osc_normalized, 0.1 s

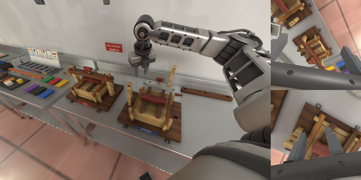R 481 -238 233, 22 -10 -97, -8 -99 8, 39. L 402 -38 504, 0 0 -100, 0 100 0, 110. Base. Head -25 42. Camera 116 -36 490, 67 -32 -67, -42 -91 0

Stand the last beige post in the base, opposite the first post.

[0.015, -0.097, -0.001, -0.022, 0.025, 0.217, 0.30, 0.000, 0.000, 0.000, 0.000, 0.000, 0.000, -1.00, 0.000, 0.000, 0.000, 0.000, 0.000]
